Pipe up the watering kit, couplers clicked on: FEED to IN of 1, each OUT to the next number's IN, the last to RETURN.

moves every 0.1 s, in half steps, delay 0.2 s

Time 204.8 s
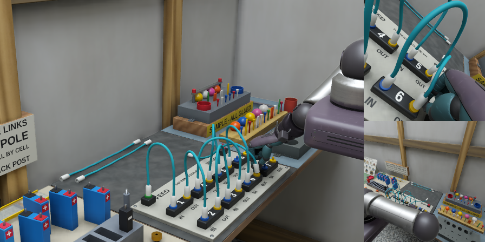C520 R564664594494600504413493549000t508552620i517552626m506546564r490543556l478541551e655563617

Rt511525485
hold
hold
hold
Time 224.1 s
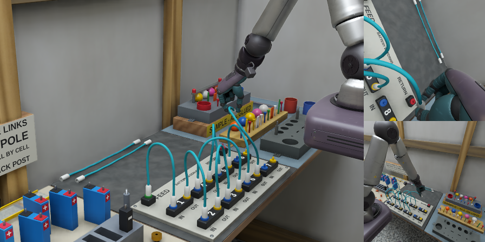C520 R547623618528594518405524522003t515535624i516560626m507545563r490543556l478541551e590489578

R577496460489538514500l500500501
R572502464488536516500r500499501
R569510464488532519500
R566516465487530520500e628526546
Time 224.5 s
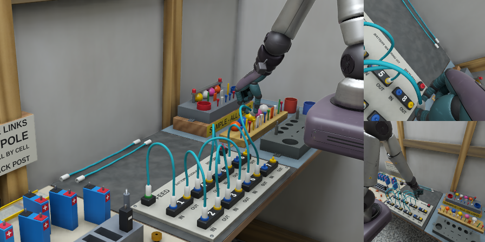C520 R560621610525597505413520544003t515534624i515561626m507545564r490543557l478541551e603485576

R564532468486530525500e642550564
R559546472484532528500e658584579
R546564479483532532500
R530576490482530534500
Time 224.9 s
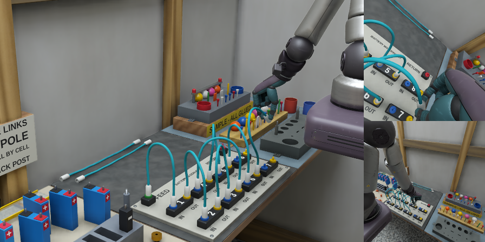C520 R571624604514599494420515559003t515534624i515561626m507545564r490542557l478541552e625489584

R513586500481526536500
R501590506481524536500
R493592510480522537500
R486590512478520539500
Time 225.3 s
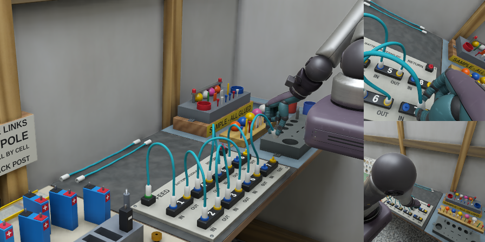C520 R576636601492598483430507571003t515534624i515561626m507545564r490542557l478541552e654514599

R486580512480516537500
R489562512480512533500m500500501
R492540507486508525500t501510497i502491497l501500500
Rt500507498i501493498
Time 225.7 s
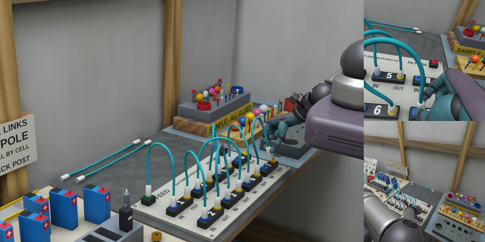C520 R574651603468591473438501579003t515534624i515561626m507545564r490542557l478541552e676548600

R498506499
hold
Rt501507498
hold
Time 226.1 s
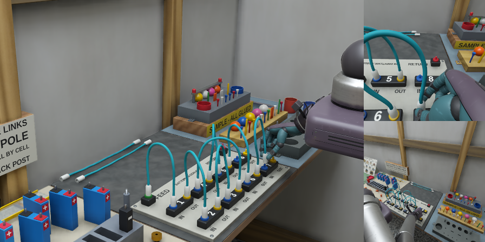C520 R572656604457585469441500581003t515534624i515561626m507545565r490542557l478541552e683561594

hold
R498500499
R497500500
hold
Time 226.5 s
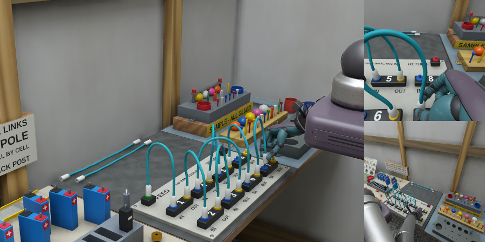C520 R573656604457585469441500581003t515534624i515561626m507545565r490542557l478541552e683561594

R497500500
hold
hold
hold
R500504497
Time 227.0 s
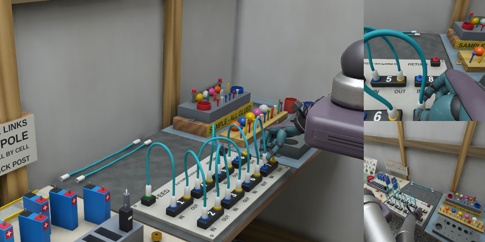C520 R572656604457585469441500581003t515534624i515561626m507545565r490542557l478541552e682561595

R500508497
R500514497
R500516497501500498500
R498512496510500490500
R496506495520500477500e471484536
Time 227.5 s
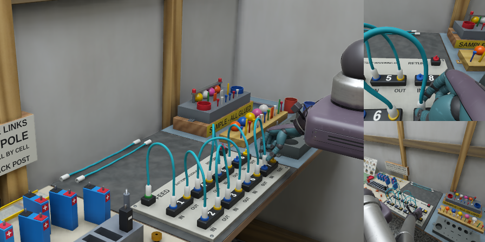C520 R572658604457585469441500581003t515534624i515561626m507545565r490542557l478541552e682562595

R496502495528502469500t499508498i501492498
R498502496532502464500t499509497i501490497
R498502496532502464500t499510497i502489497m500500499r500501499
R498502496532502464500t499512497i502487496l500500499
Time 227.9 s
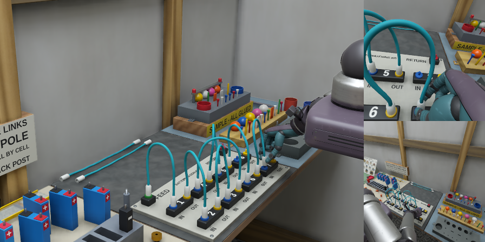C520 R572659604470594481441497581003t516535624i515561626m507545565r490542557l478541552e676560602

R498502496532502464500t499513496i502486495m500500498
R499504494531502466500t499514495i502485494r500500499
R502504497522502474500
hold
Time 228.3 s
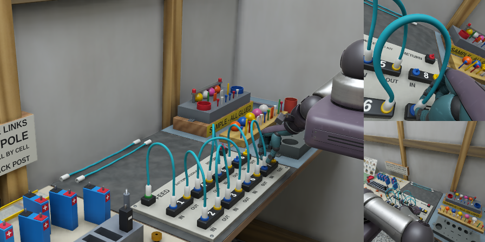C520 R572659604487599497441495581003t516535624i516560625m507545563r490543557l478541551e666558610

R504502501505500494500i502486495
hold
hold
R501504498t500518494i503482494
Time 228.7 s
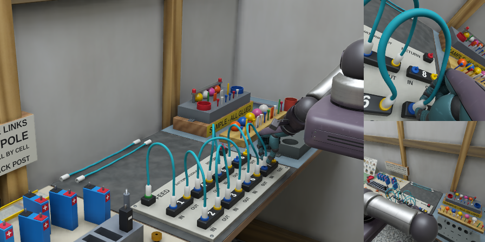C520 R572659604495600505441494580002t516535624i516560625m507545563r490543556l478541551e658560616

R500506497t502530487i506471487m500500501r500500501e483496510
R500512497t503537481i507464480e477502510
R501520498t505537481i508464480r499500500e475500514
R501528498m500501500r500500499e483516510
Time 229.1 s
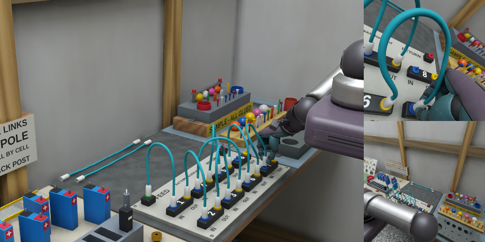C520 R572659604496600505441494580001t516536624i516560625m507544563r490543557l478541551e657560616

R503530500e488522506
R504528501e496524502
Re497522500
hold
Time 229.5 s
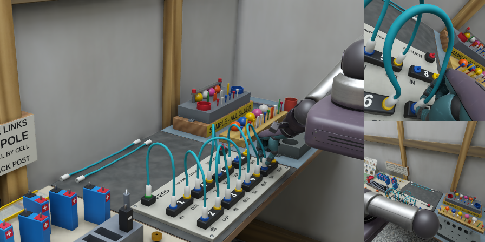C520 R572661603496600505441493580001t516537624i516560625m507545563r490543556l478541551e654560618

hold
hold
R502510501t504533483i507466482m499500499
R500502500t502526489i505473488r500501499
R500494500t502519493i504479492
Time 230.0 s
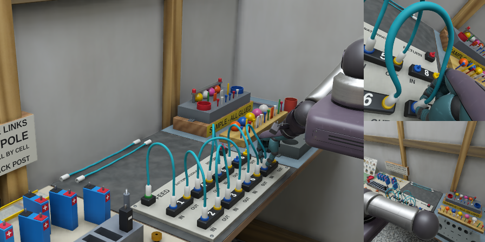C520 R572662603495600505441493580001t516537624i516560625m507545563r490543556l478541551e654561618

R500488497t501516495i503483494
R498488496t500513496i501485495
Rt500512496i501487496
Rt500511497i501488497
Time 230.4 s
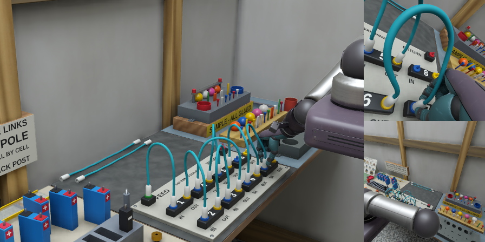C520 R572661604496600505441494580002t516535624i517561626m506545562r490543556l478541551e654559618

Rt501510497i502489497
Rt500509497m500500501
Ri502489497r500500501
R501494498t500509498i501490497r500499501l500500501
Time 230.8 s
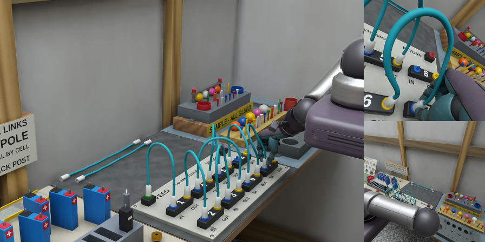C520 R572660603496600505441494580003t515535625i516561626m506545562r490543556l478541551e653558618

R504488501502498494500t501505499i501493498m500499503r500499502
R507478508504496485500t500498500i500500499m500499504r500497504l501499503
R512462524504494478500t500494499i500504499m500499509r500499506l501499504
R514450545504492475500t499493499i499505499m500499508r500499504l500499504
R506442575504490475500i499504500r500500502e457364480
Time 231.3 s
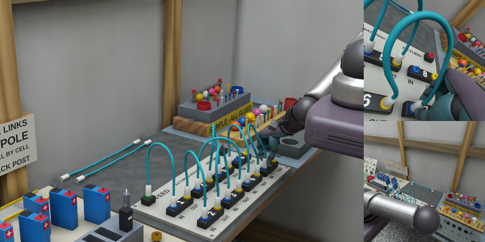C520 R572659604499600506440495580004t515534625i516561626m506544565r490542558l478541552e651556619

R493442600505490476500t500498500r500500502l500500502
R471450616507490478500m500501502
R450460617508490479500r500500502l500500502e402408487
R424470611508488479500r500500502e388440496
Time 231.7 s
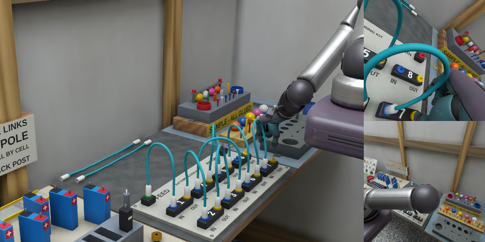C520 R574649618515598509435503576012t515528624i515566625m506543573r490541563l478540557e640529616

R409478602510488480500e380464503
R394484588510488480500r500499502l501499501e374484505
R388488576513488480500l501499501e374502505
R379494564514488481500e378518506
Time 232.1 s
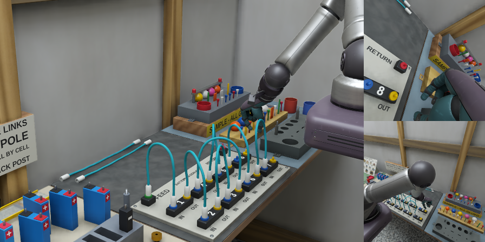C520 R564644635525596514431507572012t515528624i515566625m506544574r490541565l478540558e625521615

R376498555516486482500e382530504
R371502548516486485500e384540501
R370506540518486486500e387550498
R368512533520488487500e388558493
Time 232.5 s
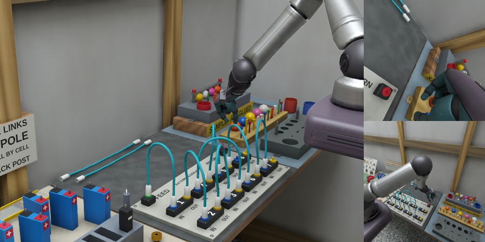C520 R541643649536590525426511567012t515528624i515566625m506544574r490540566l479539559e599525616

R367516528520488487500e388566489
R367524520521488488500e387574480
R369532512522488491500e388582473
R372544501523488492500e389592464
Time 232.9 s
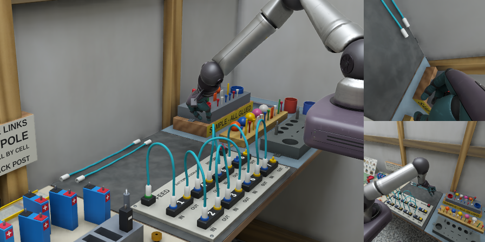C520 R521644655540584535423510563012t515528624i515566625m506544574r490540566l479539559e584532615

R376554495523488492500e392604457
R391564488525488494500
R414570485525490494500
R444568485525490496500
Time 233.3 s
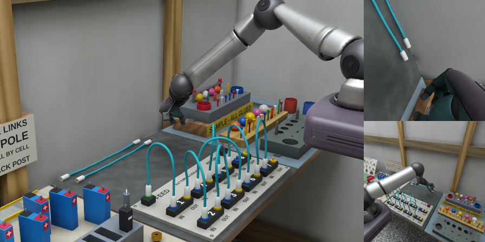C520 R498651657542577548419507559012t515528624i515566625m506544574r490540566l479539559e565547610

R467560488525490496500
R488540493518492499500
hold
hold
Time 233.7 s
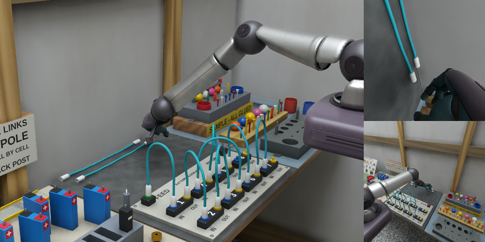C520 R485662655542567561416502555012t515528624i515566625m506544574r490540566l479539559e552563601

hold
hold
hold
hold
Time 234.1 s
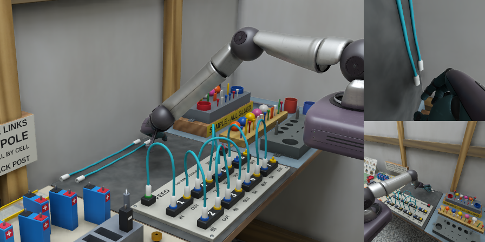C520 R485665655541565565415500553012t515528624i515566625m506544574r490540566l479539559e551566600

R506498502
hold
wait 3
B504500500
B515500500
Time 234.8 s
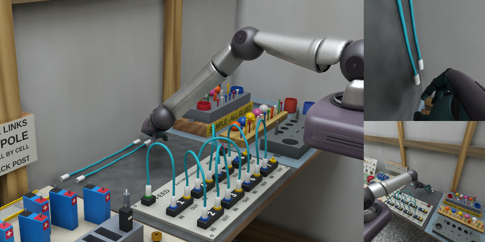C520 R485665655540565565415500553012t515528624i515566625m506544574r490540566l479539559e551566600

B529500500
B538500500
B537500500
B525500500
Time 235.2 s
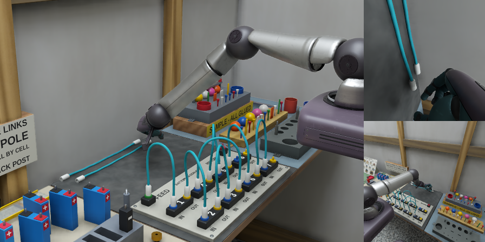C520 R477665661540565565415500553012t515528624i515566625m506544574r490540566l479539559e543566605

hold
hold
hold
R502500501
